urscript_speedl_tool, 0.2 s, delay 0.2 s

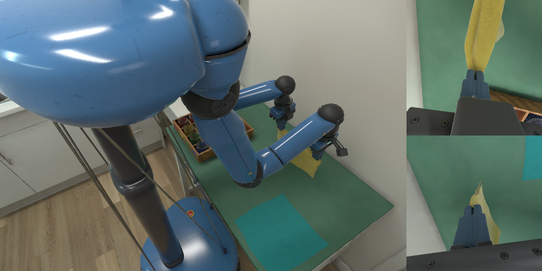R 393 725 572, 12 99 7, -86 14 -49, 2. L 296 724 744, 13 99 7, -86 14 -48, 2. Base. Camera 920, -5 71 70, 100 7 0

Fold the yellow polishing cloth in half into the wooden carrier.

speedl(in_tool([-0.099, 0.015, -0.003, 0.00, 0.00, 0.00]), a=5) # right
rq_move(247) # right
speedl(in_tool([-0.098, 0.012, -0.005, 0.00, 0.00, 0.00]), a=5) # left
rq_move(242) # left
set_base([0.000, 0.000, 0.00])
